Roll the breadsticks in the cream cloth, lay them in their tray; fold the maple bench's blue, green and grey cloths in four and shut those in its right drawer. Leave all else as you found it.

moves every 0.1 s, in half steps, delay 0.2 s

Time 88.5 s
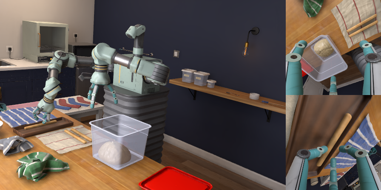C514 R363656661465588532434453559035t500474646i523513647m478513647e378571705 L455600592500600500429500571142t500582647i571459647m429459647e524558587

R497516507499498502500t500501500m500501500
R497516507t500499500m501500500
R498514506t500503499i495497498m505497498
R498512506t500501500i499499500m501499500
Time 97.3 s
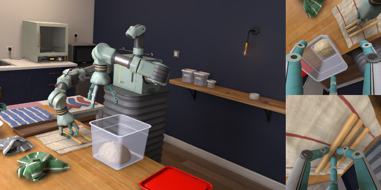C514 R415662626526593527565462566021t500480646i514510646m485510646e401592681 L455600592500600500429500571142t500582647i571459647m429459647e524558587

hold
hold
R500498504t500502499i500498499m501498499
Rt500498499i504500500m497500500
R499496504t500496500i506502501m494502501
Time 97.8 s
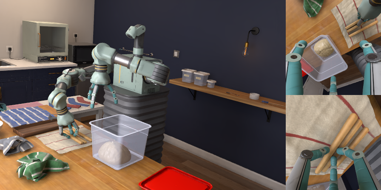C514 R415662627526593527565462566021t500480646i514510646m485510646e400592681 L455600592500600500429500571142t500582647i571459647m429459647e524558587

Ri506502501
hold
hold
hold
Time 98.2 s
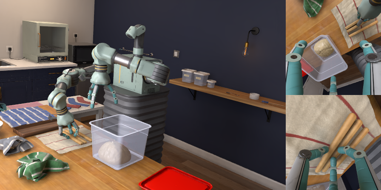C514 R414662627526593527565462566030t500476646i520512646m480512646e400592681 L455600592500600500429500571142t500582647i571459647m429459647e524558587

R500490504 L500498506t500497501i496502502m504502502
R499482502 L499500508500498500500t500489503i486508505m514508505
R497474501499500502500 L497500512500496500500t500495500i496502500m504502500
R497468501t500499500i501500500m499500500 L498502516500494500500
R497466503497500501500 L497502518500492500500t500501498i503498497m497498497
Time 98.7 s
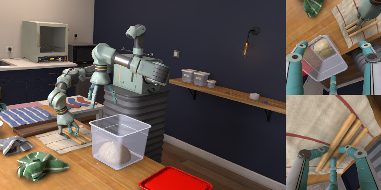C514 R414660626526593527565462566031t500476646i521512646m480512646e400591680 L455600592500600500429500570132t500575649i564463650m436463650e524558587

R499466504497500501500t500499500i501501500m499501500 L496504520500492500500t500498499i500500498m500500498
R499470508497500503500 L496504522500492500500t500496499i498502499m502502499
R499474513497498503500t500499500i501501500m499501500 L494508526500492500500t500495500i497502500m503502500
R498476521495494502500 L494510532500490500500t500496500i496502500m504502500
